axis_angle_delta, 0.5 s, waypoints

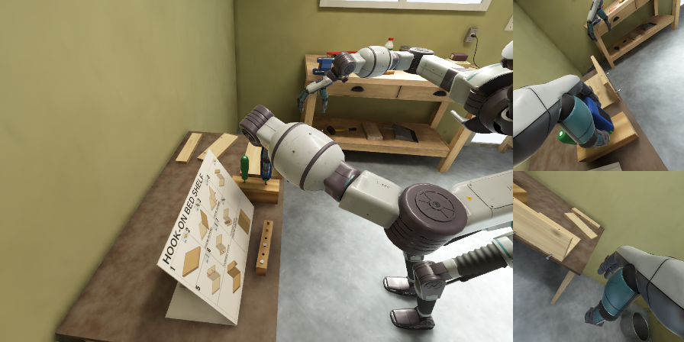R 682 -470 165, 1 0 -100, 100 0 1, 90, tips 21 3 153, 30 113 155, 6 113 154. L 866 47 167, -1 0 -100, -2 100 0, 58, tips 21 -19 153, 30 -97 155, 6 -97 154. Base. Camera 812 788 727, 10 -78 -62, -99 -13 1

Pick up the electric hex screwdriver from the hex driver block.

right position: 0.0 0.0 0.0; gripper: 9.1; thumb: 0.0 0.0 0.0; index: 0.0 0.0 0.0; middle: 0.0 0.0 0.0
left position: 0.0 0.0 0.0; gripper: 4.2; thumb: 0.0 -0.8 0.0; index: 0.0 0.9 0.0; middle: 0.0 1.0 0.0
base: 0.0 0.0 0.0
